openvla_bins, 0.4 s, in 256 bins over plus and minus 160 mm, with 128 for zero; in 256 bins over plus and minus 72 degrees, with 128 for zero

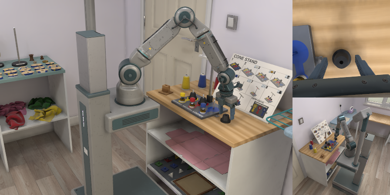R 424 90 1654, 13 87 47, 54 34 -77, 68. Base. Camera 1524, 1 -92 -39

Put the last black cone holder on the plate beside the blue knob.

128 142 134 128 128 128 158 128 128 128
